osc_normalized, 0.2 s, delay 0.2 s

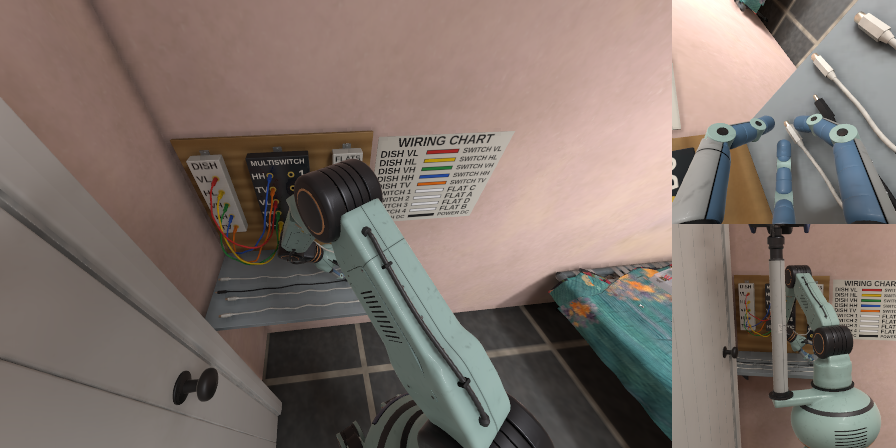R 473 -67 882, -4 -71 -70, 4 70 -71, 26, tips 0 -21 146, 18 11 147, -18 11 146. Base. Head -25 43. Camera 47 175 1544, 66 -31 -69, -42 -91 0

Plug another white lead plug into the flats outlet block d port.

[0.031, 0.002, -0.046, 0.017, -0.009, 0.001, 0.63, 0.000, 0.000, 0.000, 0.000, 0.000, 0.000, 0.000, 0.000, 0.000, 0.000, 0.000, 0.000, 0.000, 0.000]
